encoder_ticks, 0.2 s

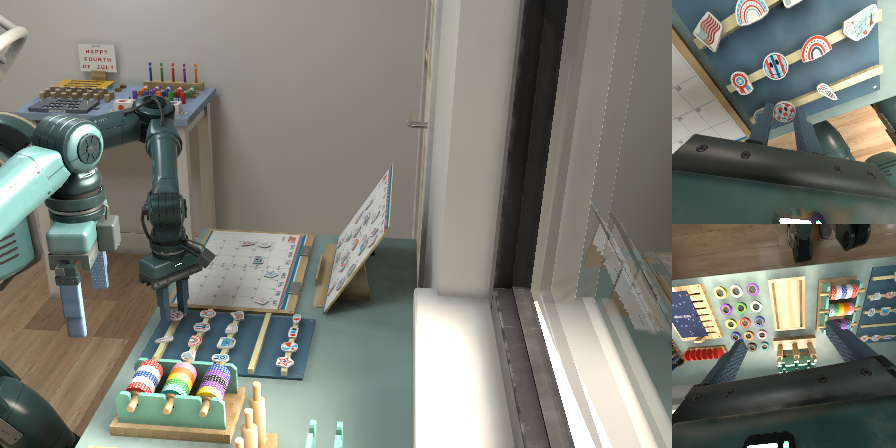R joints 129 68 -93 121 -59 110 -122, 316 -285 295, 0 0 -100, 0 100 0, 110. L joints 95 45 -110 126 -97 74 36, 344 153 27, 0 0 -100, -71 -70 0, 30. Torso joints 326. Base. Camera 576 -1168 795, 5 91 -41, 100 -5 2
3521,2827,988,3423,1376,3305,657,110,3125,2562,796,3483,943,2895,2459,30,326,0,0,2048

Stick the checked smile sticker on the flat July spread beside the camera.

3521,2826,988,3424,1376,3305,658,110,3139,2646,794,3467,959,2903,2356,26,326,0,0,2048
